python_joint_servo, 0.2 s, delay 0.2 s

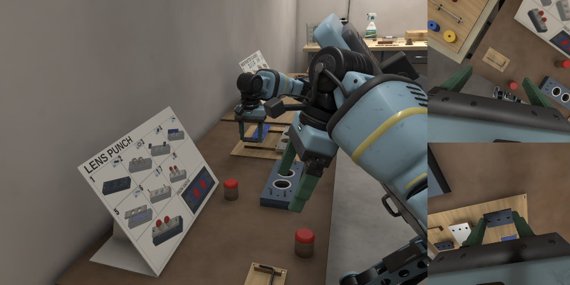R joints 139 70 -85 109 100 -106 -30, 467 -386 68, 0 -1 -100, 94 -33 1, 57. L joints 157 52 -75 111 107 -110 63, 449 255 245, 34 -1 -94, -1 -100 1, 110. Torso joints 285. Base. Camera 554 758 556, 4 -92 -40, -100 -2 -7
right.servo_j([2.422, 1.213, -1.489, 1.894, 1.746, -1.843, -0.529])
right.gripper.move(0.057)
left.servo_j([2.739, 0.912, -1.301, 1.937, 1.870, -1.918, 1.094])
left.gripper.move(0.110)
torso.move(0.285)
base.move(0.000, 0.000, 0.000)

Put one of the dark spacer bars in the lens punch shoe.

right.servo_j([2.429, 1.045, -1.462, 2.006, 1.825, -1.822, -0.238])
right.gripper.move(0.048)
left.servo_j([2.733, 0.916, -1.302, 1.943, 1.868, -1.913, 1.095])
torso.move(0.287)
